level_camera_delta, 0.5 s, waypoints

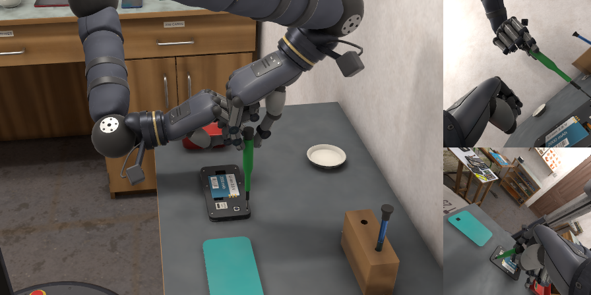R 40 467 718, -7 100 5, -97 -6 -25, 1, tips 15 38 124, 17 62 125, 7 45 63, -10 43 56, -22 42 51. L 38 528 832, 85 49 20, -51 86 5, 0, tips 21 -44 81, 17 -48 124, 6 -44 74, -10 -40 66, -23 -38 60. Base. Camera 1489, 0 56 83, 100 1 0

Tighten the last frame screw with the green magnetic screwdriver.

R501500499502500501499t504522491i502479491m500500500r500499500l500500500 Lt500500500i500500501m500500501r500500500l500500500 B500500500
